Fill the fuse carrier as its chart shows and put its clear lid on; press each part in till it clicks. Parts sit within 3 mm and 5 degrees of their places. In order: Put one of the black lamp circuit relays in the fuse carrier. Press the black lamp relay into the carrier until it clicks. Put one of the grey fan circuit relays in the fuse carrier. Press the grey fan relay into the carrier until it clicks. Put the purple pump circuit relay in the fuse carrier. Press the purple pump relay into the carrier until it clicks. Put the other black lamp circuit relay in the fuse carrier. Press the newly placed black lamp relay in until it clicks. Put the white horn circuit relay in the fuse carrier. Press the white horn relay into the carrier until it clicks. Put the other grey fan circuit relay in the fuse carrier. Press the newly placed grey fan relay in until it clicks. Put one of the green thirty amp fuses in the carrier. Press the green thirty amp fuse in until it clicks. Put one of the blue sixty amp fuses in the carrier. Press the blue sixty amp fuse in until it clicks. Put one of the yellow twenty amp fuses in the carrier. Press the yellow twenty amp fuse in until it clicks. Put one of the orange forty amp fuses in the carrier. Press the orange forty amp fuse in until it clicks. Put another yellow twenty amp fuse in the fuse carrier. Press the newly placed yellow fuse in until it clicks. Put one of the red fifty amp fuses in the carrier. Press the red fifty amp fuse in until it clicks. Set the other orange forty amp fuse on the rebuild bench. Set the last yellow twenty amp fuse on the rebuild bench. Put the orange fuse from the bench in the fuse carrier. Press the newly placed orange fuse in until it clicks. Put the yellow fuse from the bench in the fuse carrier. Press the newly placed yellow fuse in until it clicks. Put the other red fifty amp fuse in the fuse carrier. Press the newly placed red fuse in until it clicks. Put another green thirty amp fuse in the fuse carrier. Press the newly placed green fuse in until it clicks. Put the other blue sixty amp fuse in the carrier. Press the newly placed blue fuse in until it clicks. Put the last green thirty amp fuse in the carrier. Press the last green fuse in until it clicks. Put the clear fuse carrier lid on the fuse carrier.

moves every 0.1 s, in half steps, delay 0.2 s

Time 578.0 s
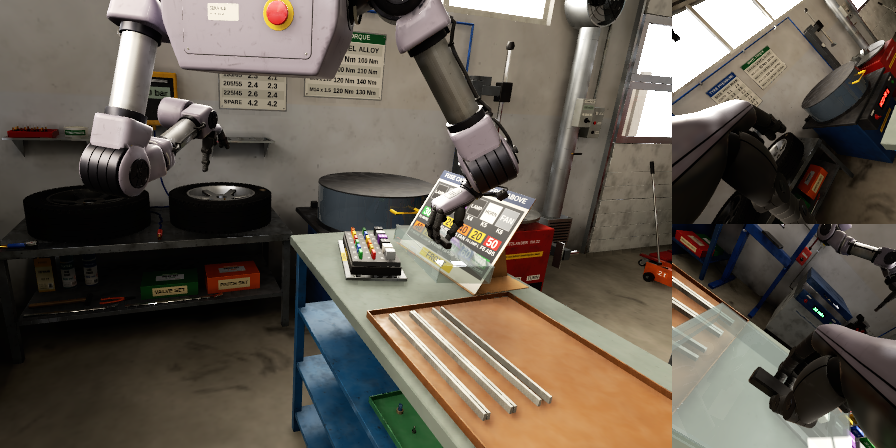C517 R573587520489599503405490471012t515532624i521559625m505558625r488543556l472540551e575527453 L414548560499588548477546415096t515512623i526395624m505394625r484394622l460398603e405537438

R416488601499510496500
R415488597497512494500
R417490595497512492500
R413492594497510490500
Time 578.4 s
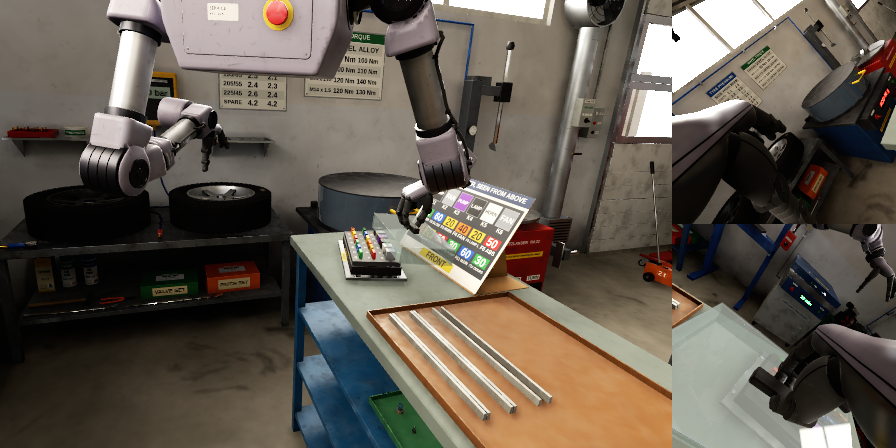C517 R556585540491600503403492479012t515532624i521559625m505558625r488543556l472540551e559533471 L414548560499588548477546415096t515512623i526395624m505394625r484394622l460398603e405537438

R412496592499510492500
R423502580499510494500
R437508566499508494500
R463524538
